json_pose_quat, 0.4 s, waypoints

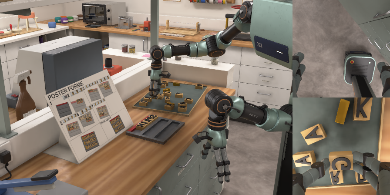R 431 -548 65, 0 0 -100, 63 77 0, 37, tips 0 -27 146, 12 27 147, -12 27 147. L 497 281 107, 0 0 -100, 0 -100 0, 126, tips 0 75 145, 12 -74 147, -12 -74 147. Base. Camera 1017 1224 760, -27 -89 -36, -96 29 0
{"right": {"position": [0.431, -0.548, 0.065], "rotation": [0.001, -0.336, -0.942, -0.002], "gripper": 0.037, "thumb": [0.000, -0.027, 0.146], "index": [0.012, 0.027, 0.147], "middle": [-0.012, 0.027, 0.147]}, "left": {"position": [0.497, 0.281, 0.107], "rotation": [0.000, -1.000, 0.000, 0.001], "gripper": 0.126, "thumb": [0.000, 0.075, 0.145], "index": [0.012, -0.074, 0.147], "middle": [-0.012, -0.074, 0.147]}, "base": [0.000, 0.000, 0.000]}

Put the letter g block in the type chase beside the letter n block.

{"right": {"position": [0.456, -0.497, 0.073], "rotation": [0.005, -0.229, -0.973, 0.007], "gripper": 0.023, "thumb": [0.000, -0.017, 0.143], "index": [0.012, 0.019, 0.145], "middle": [-0.012, 0.019, 0.145]}}
